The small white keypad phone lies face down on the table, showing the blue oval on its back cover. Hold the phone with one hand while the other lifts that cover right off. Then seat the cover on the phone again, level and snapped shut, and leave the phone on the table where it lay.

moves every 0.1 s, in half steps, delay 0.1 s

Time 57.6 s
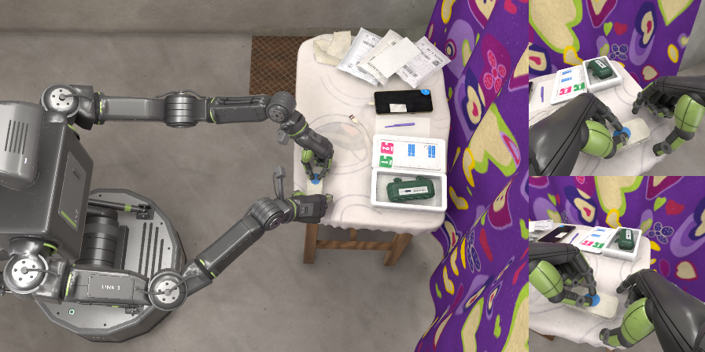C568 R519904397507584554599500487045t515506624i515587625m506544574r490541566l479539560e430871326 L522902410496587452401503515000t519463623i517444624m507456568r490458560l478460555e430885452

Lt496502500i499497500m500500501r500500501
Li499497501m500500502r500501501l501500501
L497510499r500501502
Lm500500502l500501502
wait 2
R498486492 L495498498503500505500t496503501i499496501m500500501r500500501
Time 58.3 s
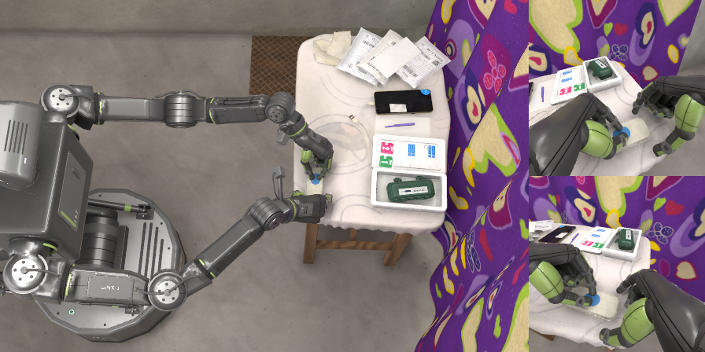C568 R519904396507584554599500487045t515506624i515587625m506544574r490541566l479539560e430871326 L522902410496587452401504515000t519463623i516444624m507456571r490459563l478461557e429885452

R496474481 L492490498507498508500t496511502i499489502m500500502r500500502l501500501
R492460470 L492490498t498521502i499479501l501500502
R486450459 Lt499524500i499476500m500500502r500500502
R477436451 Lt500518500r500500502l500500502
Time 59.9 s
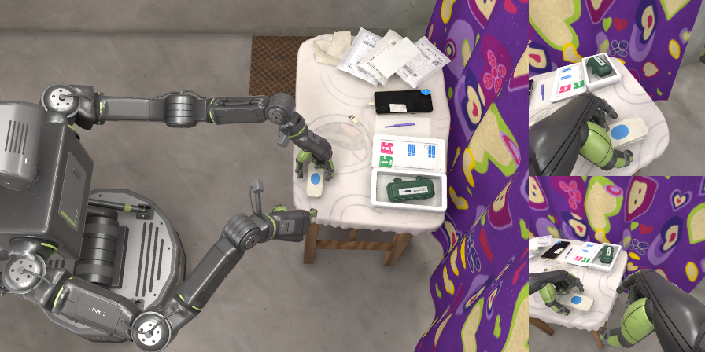C568 R507875376508584554599500486045t515506624i515587625m506544574r490541566l479539560e426860302 L521902410493589454401500514040t515491624i515416625m507456574r490459566l479461560e430884452

L498514501
L499514498
L499510498
L497506499
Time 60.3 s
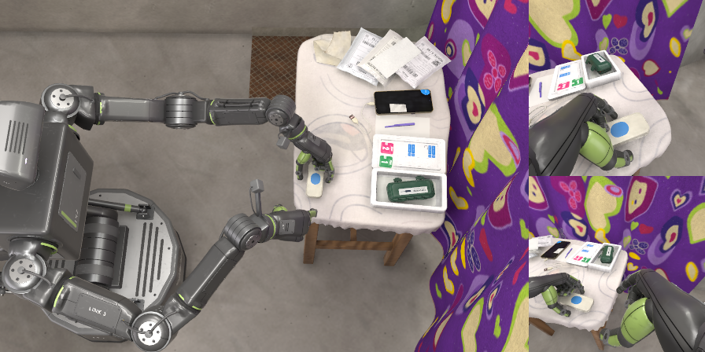C568 R507875376508584554599500486045t515506624i515587625m506544574r490541566l479539560e426860302 L521905410493589454401500514040t515491624i515416625m507456574r490459566l479461560e429885452

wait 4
R498498501
Lt499500500
hold
hold
L497504499500498500500t499495500i500505500
L497504499500496500500
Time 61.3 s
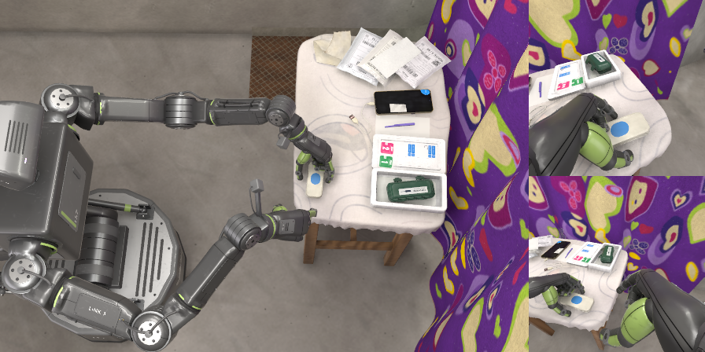C568 R507875376508584554599500486045t515506624i515587625m506544574r490541566l479539560e426860302 L521905410494589454401500513039t515491624i515416625m507456574r490459566l479461560e429885452

Li500505500
Li500505500
Lt499496500i500505500
L497504499t499501500i500505500
Li500505500
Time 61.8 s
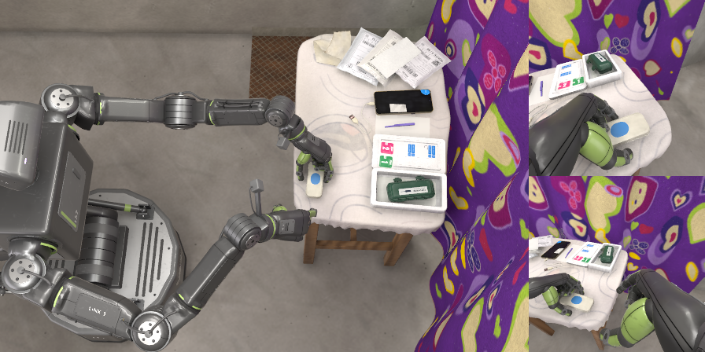C568 R507875376508584554599500486045t515506624i515587625m506544574r490541566l479539560e426860302 L521905410494588454401500512034t516488624i515422626m507456574r490459566l479461560e429886452

Li500505500
Li500506500
R498498501 L497502499i500506500
L497498499i500506500
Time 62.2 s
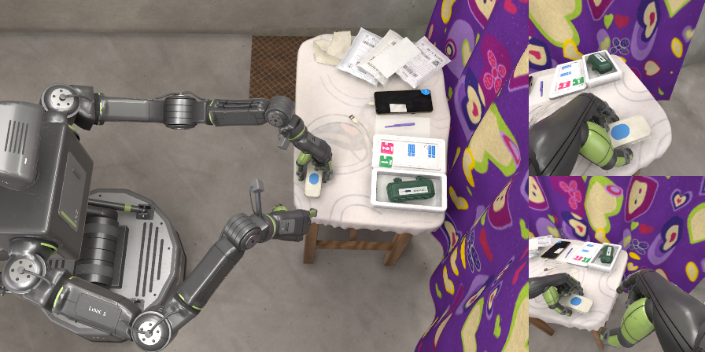C568 R507875376508584554599500486045t515506624i515587625m506544574r490541566l479539560e426860302 L521905410494588454401500512032t515488624i515426626m507456574r490459566l479461560e429886452

L497492502i500507500
L497484506i500507500
L499478510i500504500
L500480516t501489500i501508498m500500499r500500499l500500499
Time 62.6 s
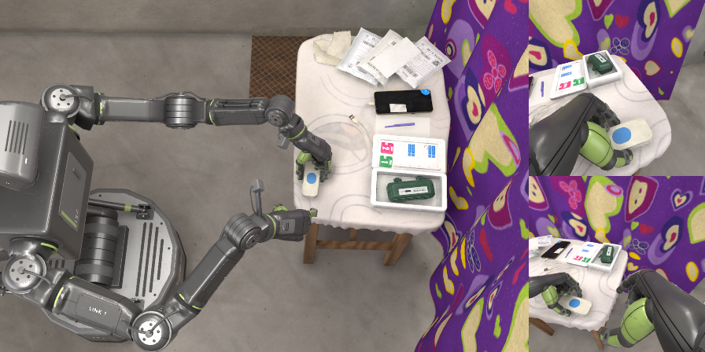C568 R507875376508584554599500486045t515506624i515587625m506544574r490541566l479539560e426860302 L521903411494589454401500512031t515490624i515433626m507456574r490459566l479461560e429885452

L501486518t501480498i502515495m500500497r500500497l500500497
L501492513t502474496i503520493l501500497
Lm500500497r500500497
L497496499t502475495i504522492m500500497r500500497l501499497
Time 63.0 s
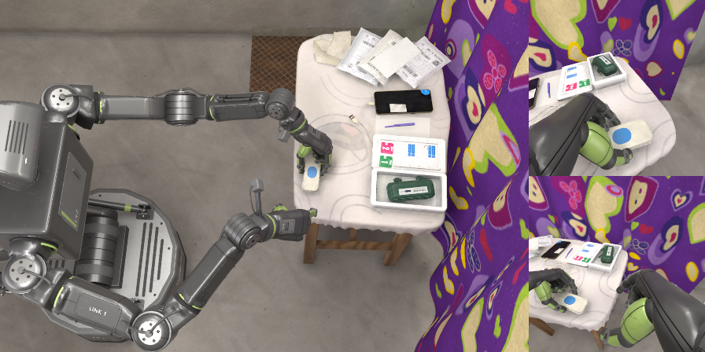C568 R507875376508584554599500486045t515506624i515587625m506544574r490541566l479539560e426860302 L521901414494589454401500512028t515487625i515433625m507456572r490460563l479461557e430884453

Lm500500497
L499498498m500500497r500500497
L506506499m500500497r499500497l500500498
L512514498
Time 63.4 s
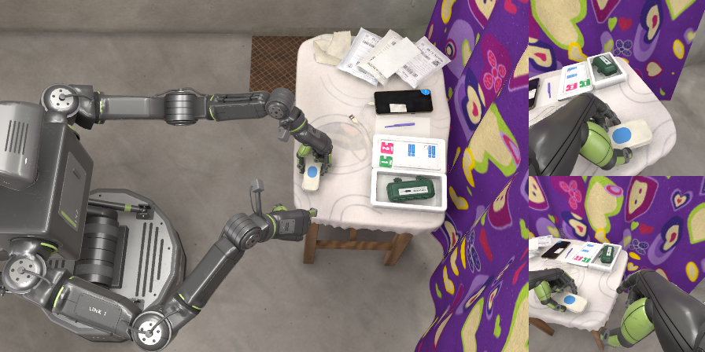C568 R507875376508584554599500486045t515506624i515587625m506544574r490541566l479539560e426860302 L521901414494589454401500512027t515487624i516433625m507456568r491459560l479460555e430883453

L508514498t502476496m500500497r500499497l500500498
L500508500
L498502501m500500497r500499498l500499498
hold
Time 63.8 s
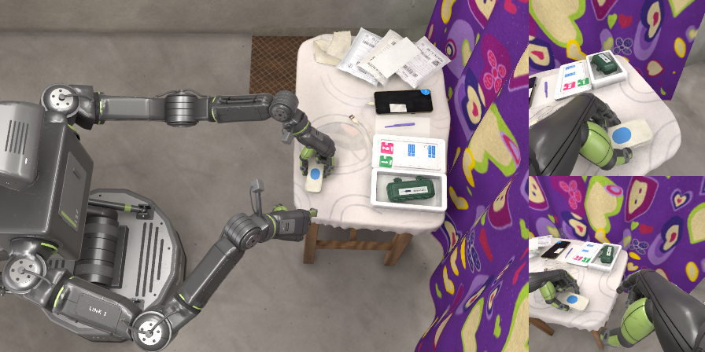C568 R507875376508584554599500486045t515506624i515587625m506544574r490541566l479539560e426860302 L523904414494589454401500512027t515487624i516433625m507456565r490459557l479460552e430883452

hold
Lt501482497i502517495m500499499r500499499
Lt500494500i500506499m500499500r500499500
Lt500501500i500499500m500500501r500500501
Lt500503500i500497500r500501501
Lt500505500i500495500
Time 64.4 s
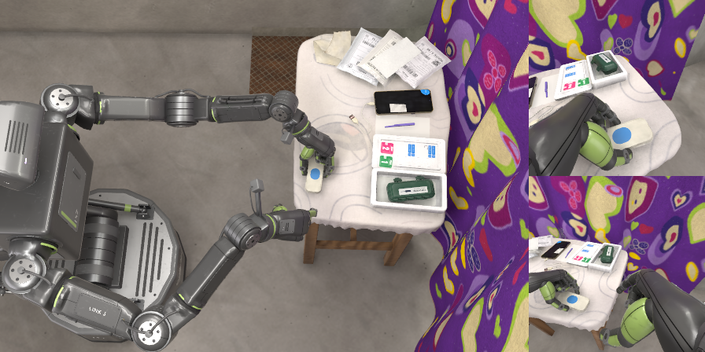C568 R507875376508584554599500486045t515506624i515587625m506544574r490541566l479539560e426860302 L523904414494589454401500512030t515489624i515432626m507455564r490458557l478459551e430883452

Lt500505500i500486500m500501505r500501502l501502502
Lt500502500i500488500m500501507r500501506l500502505
Lt500496500i500493500m499501507
Lt500494500m499500505
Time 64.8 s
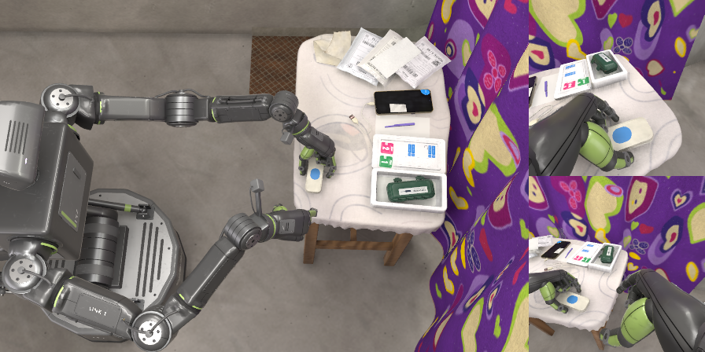C568 R507875376508584554599500486045t515506624i515587625m506544574r490541566l479539560e426860302 L523904414494589454401500512040t515493624i515419626m507457570r490460561l479461554e430883452

Lr500500502l501500502
Lt500497500m500500502r500500502
L497494499l501500502
L497492499m500500501r500500502l500500502
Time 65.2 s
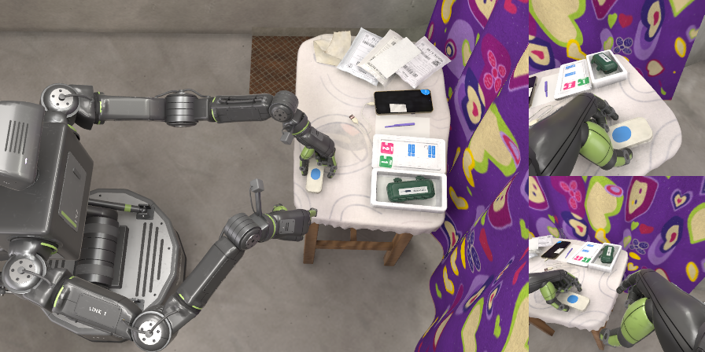C568 R507875376508584554599500486045t515506624i515587625m506544574r490541566l479539560e426860302 L523904414494589454401500512035t515488624i515420626m506457573r490460564l479461557e430883452

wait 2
Ll500500501
hold
Lt500495500i500505500
L494496501
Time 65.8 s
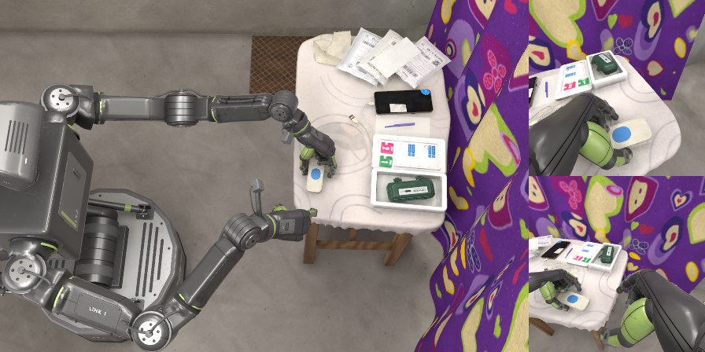C568 R507875376508584554599500486045t515506624i515587625m506544574r490541566l479539560e426860302 L523904414494589454401500512033t515487624i515420626m506457574r490460566l479461559e430883452

L489498501i500505500
Lt500496500i500506500
L496498500t500496500i500501500
Lt500496500
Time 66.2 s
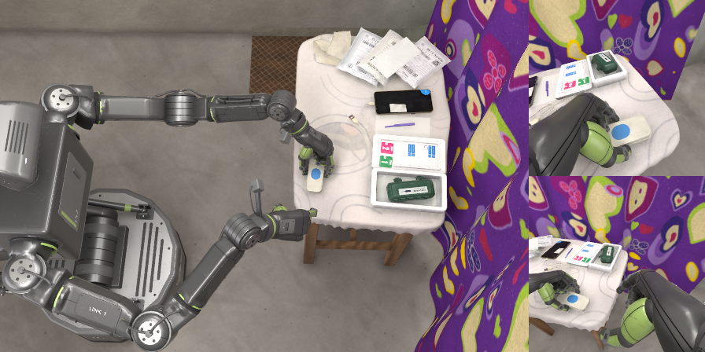C568 R507875376508584554599500486045t515506624i515587625m506544574r490541566l479539560e426860302 L522904414494589454401500512027t515483625i515425626m506457574r490460566l479461559e429884453

Lt500493499i500509498m500500499
Lt501486497i501518496m500500497r500500497l500500498
Lt502480495i503524494l501500497
L497492499t502479495m500500497
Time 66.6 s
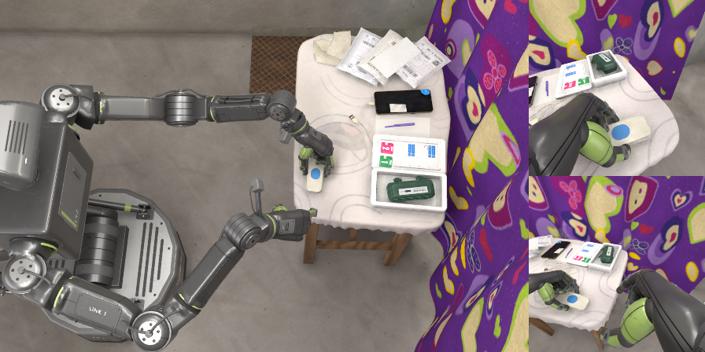C568 R507875376508584554599500486045t515506624i515587625m506544574r490541566l479539560e426860302 L522904414494589454401500512024t515481624i515427625m506457572r491460563l479461558e429884453

L498484501t502478495i503522494m500500497r500500497l501499497
L502478503m500500497
L505480509m500500497r500500497l500500498
L506484515m500500497r499500497l500500498
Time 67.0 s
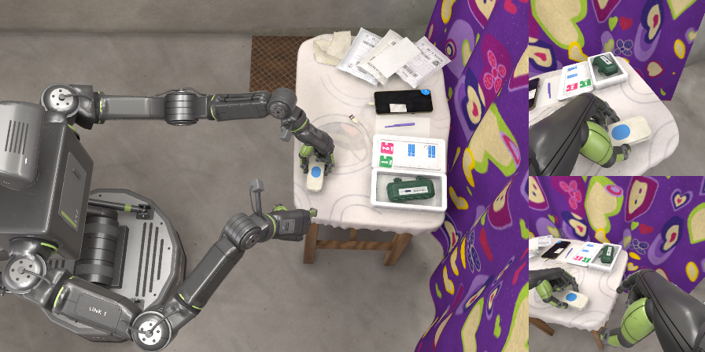C568 R507875376508584554599500486045t515506624i515587625m506544574r490541566l479539560e426860302 L523901415494589454401500512024t515481624i516427625m506457568r491460561l479460555e430882453

L508486518
Lm500500497r500499497l500499498
L499496503
hold
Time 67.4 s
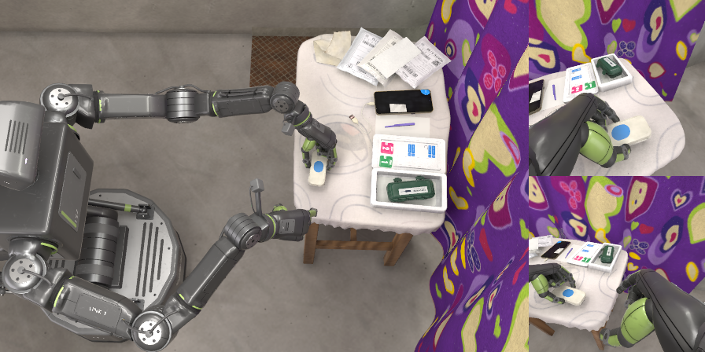C568 R507875376508584554599500486045t515506624i515587625m506544574r490541566l479539560e426860302 L524899417494588454401500512024t515481624i516427625m506457565r490459557l479460552e431880453

Lm500499498r499499499l500499499
L497498499
L497508499509504500500
L495518498517508497500m500499499r500498499l500499499
L498514497523512496500
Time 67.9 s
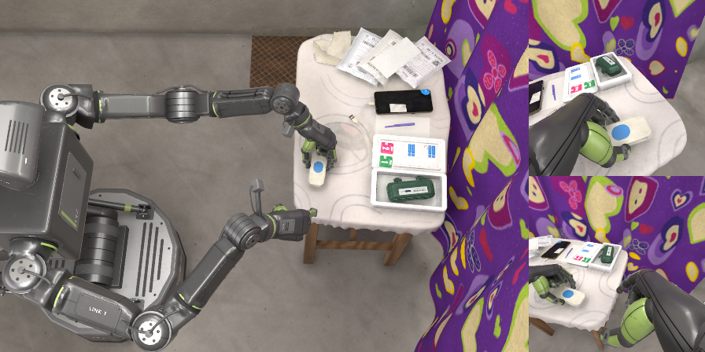C568 R507875376508584554599500486045t515506624i515587625m506544574r490541566l479539560e426860302 L524902417493591460401500515025t515481624i516427625m506455563r490458556l478459551e431880453

L501508497528516493500
L503500496530518492500
L502500499528516493500
L502498499527516492500
